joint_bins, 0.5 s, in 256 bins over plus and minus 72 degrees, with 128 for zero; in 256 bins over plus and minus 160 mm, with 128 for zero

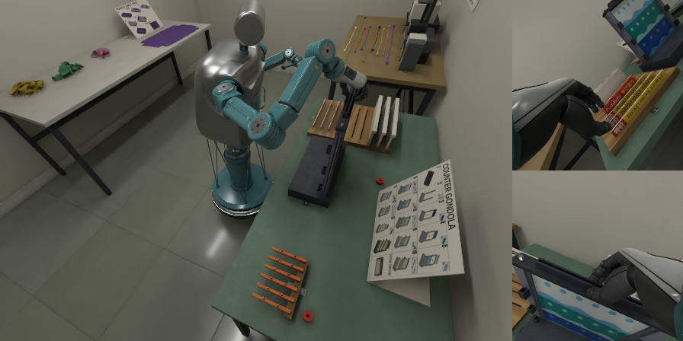R joints 106 50 -54 107 73 -91 73, 563 -203 1147, 14 39 -91, 97 -23 5, 11, tips 15 34 124, 24 58 125, 6 63 125. L joints -21 35 48 125 96 -60 -44, 393 396 881, 43 -25 -87, -75 43 -50, 30, tips 15 -25 125, 23 -70 125, 6 -70 125. Torso joints 216. Base. Camera 440 -1015 1600, -20 64 -74, 97 25 -5

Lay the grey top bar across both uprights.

127 128 128 129 127 129 128 0 127 119 132 129 133 130 128 133 131 128 128 128 128 128 128 128 81 128 128 128 128 128 128 128 128 128 128 128 128 128
